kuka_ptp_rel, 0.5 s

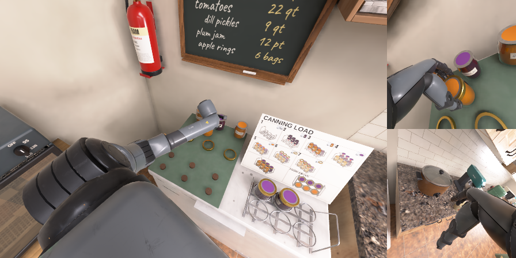R joints 75 134 -76 115 -90 57 -140, 429 -500 443, 2 -1 -100, 82 -57 2, 96, tips 17 -13 122, 29 106 123, 6 107 125, -18 107 121. L joints 19 33 -21 80 8 -64 53, 636 375 105, -1 1 -100, -87 -50 0, 65, tips 16 -6 124, 27 -87 125, 6 -88 124, -13 -40 60. Torso joints 838. Base. Camera 110 50 741, 51 43 -75, 65 -76 0

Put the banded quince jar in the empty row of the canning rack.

R: PTP_REL {A1 0.04, A2 0.31, A3 -0.14, A4 0.10, A5 0.15, A6 -0.17, A7 -0.21}
L: PTP_REL {A1 -0.74, A2 0.88, A3 0.87, A4 4.16, A5 0.96, A6 -2.78, A7 -1.19}
L: GRIP(50.0)
L: SET_ring({ring_x -0.2, ring_y -1.8, ring_z -3.4})
